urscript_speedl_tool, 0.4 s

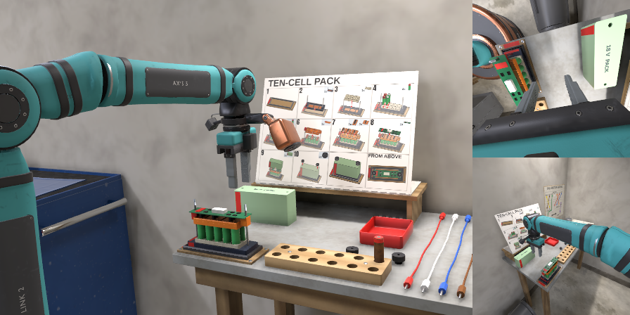R -9 271 1133, 0 100 -1, 51 1 86, 52. Base. Camera 412, -1 19 98, 100 7 0

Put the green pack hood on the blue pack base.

speedl(in_tool([0.009, 0.207, 0.041, -0.01, 0.00, 0.00]), a=5)
rq_move(98)
set_base([0.000, 0.000, 0.000])
